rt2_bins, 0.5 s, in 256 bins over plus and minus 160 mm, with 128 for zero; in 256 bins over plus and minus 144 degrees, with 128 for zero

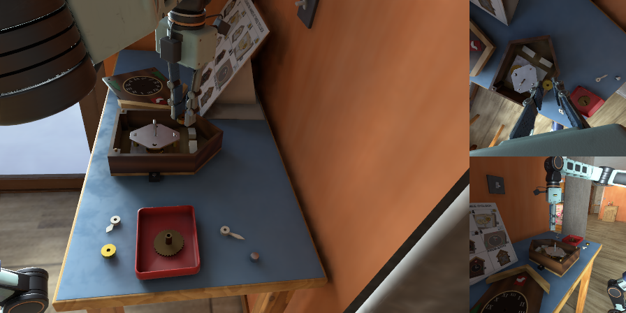R 552 174 153, -1 -1 -100, 61 -79 0, 23. Camera 426 -377 540, 32 68 -66, 94 -32 13

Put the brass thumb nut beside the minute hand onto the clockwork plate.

0 123 171 94 128 128 133 255
